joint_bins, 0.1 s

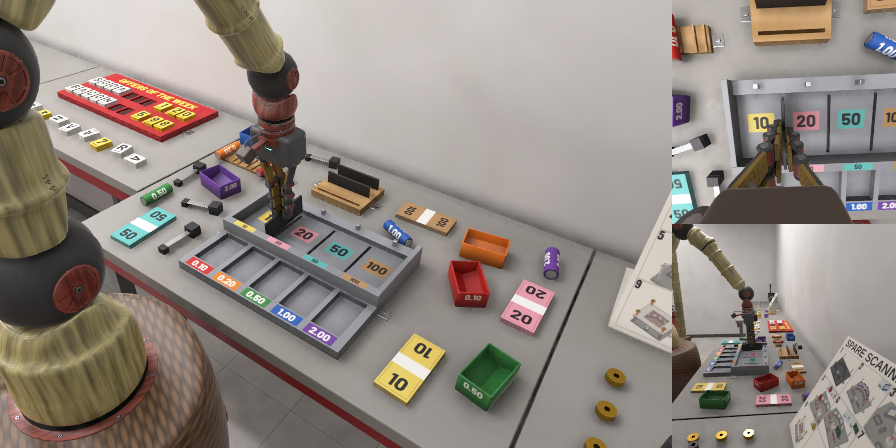R joints -30 0 32 110 -1 34 6, 433 229 61, 6 3 -100, 42 -91 0, 4. Torso joints 187. Base. Camera 93 -507 630, 43 68 -60, 86 -51 4

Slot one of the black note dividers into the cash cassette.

128 128 129 128 129 126 127 0 128 128 128 128
